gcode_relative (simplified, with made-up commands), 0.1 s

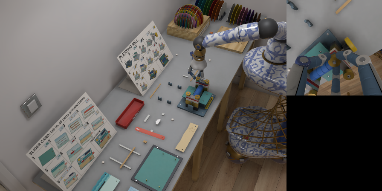R 405 348 124, 0 0 -100, -93 -36 0, 20, tips 0 -17 146, 16 4 145, -15 14 147. Base. Camera -49 1470 1290, 42 -54 -73, -84 -53 -9

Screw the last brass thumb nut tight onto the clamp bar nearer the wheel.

G91 G1 X0.1 Y-0.2 Z0.4 A0.0 B0.0 C2.7 S5.0
M100 (thumb) 0.0 -4.9 2.6
M100 (index) 8.3 -2.5 3.6
M100 (middle) -4.6 10.2 5.3
